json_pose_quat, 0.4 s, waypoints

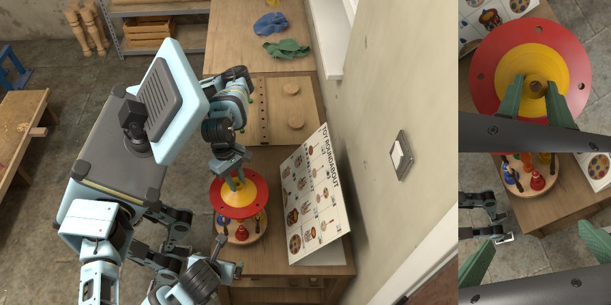R 412 -280 256, 4 54 -84, 100 -9 -1, 110. L 432 -37 275, 26 -22 -94, -64 -77 0, 29. Base. Camera 550 -625 1190, -14 61 -78, 99 14 -6
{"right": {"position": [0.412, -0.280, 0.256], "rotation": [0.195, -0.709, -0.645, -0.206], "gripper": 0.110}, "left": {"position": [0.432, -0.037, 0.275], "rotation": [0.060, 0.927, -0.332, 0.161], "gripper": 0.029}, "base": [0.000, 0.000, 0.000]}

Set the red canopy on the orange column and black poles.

{"left": {"position": [0.432, -0.036, 0.249], "gripper": 0.000}}
